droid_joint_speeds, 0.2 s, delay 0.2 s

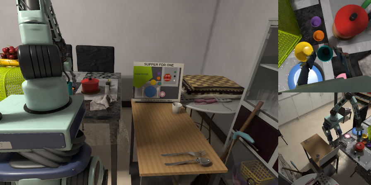R joints -24 32 -13 120 17 10 -6, 525 98 850, 33 2 -94, 6 -100 0, 73. Torso joints 339. Base. Camera -494 -247 1248, 91 -12 -41, -10 -99 6

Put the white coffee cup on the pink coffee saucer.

[0.12, -0.33, -0.12, 0.08, 0.01, 0.28, -0.25, 0.47, 0.001, 0.000, 0.000, 0.00]
